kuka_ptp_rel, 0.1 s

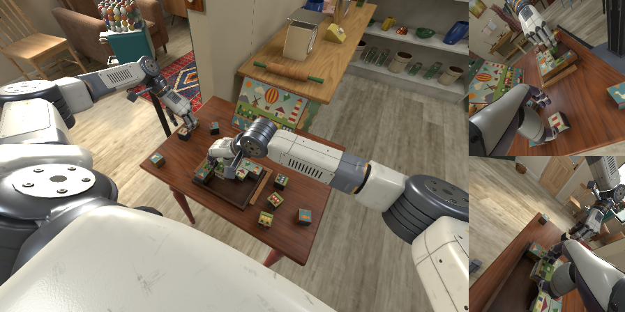R joints 69 -6 -93 84 69 -50 0, 383 254 91, 1 0 -100, -1 100 0, 33, tips 15 23 124, 24 71 126, 6 72 125, -10 43 56, -22 42 51. L joints 51 72 -65 67 122 -78 -99, 470 499 76, 0 1 -100, -13 99 1, 48, tips 15 -15 125, 24 -78 126, 7 -78 125, -9 -40 66, -22 -39 59. Torso joints 687. Camera 112 39 629, 50 31 -81, 53 -85 0

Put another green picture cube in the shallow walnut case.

R: PTP_REL {A1 -0.02, A2 -0.02, A3 0.01, A4 -0.07, A5 0.04, A6 0.00, A7 -0.06}
R: GRIP(18.6)
L: PTP_REL {A1 0.00, A2 -0.24, A3 0.03, A4 -0.62, A5 -0.03, A6 -0.22, A7 -0.35}
L: GRIP(47.9)
